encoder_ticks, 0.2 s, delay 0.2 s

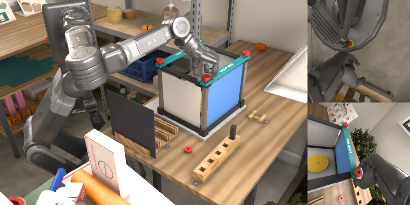R joints 85 97 -76 114 74 -65 33, 391 -488 1070, 1 -1 -100, 98 -21 1, 19, tips 15 23 124, 15 71 126, 7 43 69, -10 40 60, -21 39 54. L joints -2 15 -70 30 -25 -22 3, 55 309 389, 14 72 -68, -8 69 72, 27, tips 15 -17 124, 15 -76 126, 7 -44 74, -10 -40 66, -21 -39 59. Torso joints 336. Base. Camera -69 -1364 1629, 24 79 -56, 95 -32 -5
3015,3150,1187,3350,2891,1306,2426,19,15,23,124,15,71,126,7,43,69,-10,40,60,-21,39,54,2024,2220,1254,2388,1761,1794,2077,27,15,-17,124,15,-76,126,7,-44,74,-10,-40,66,-21,-39,59,336,0,0,2048

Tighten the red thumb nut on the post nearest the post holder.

3018,3120,1178,3150,3310,1314,1684,19,15,23,124,15,71,126,7,43,73,-10,40,63,-21,39,57,2024,2220,1254,2388,1763,1794,2075,27,15,-17,124,15,-75,126,7,-44,74,-10,-40,65,-21,-39,59,336,0,0,2048
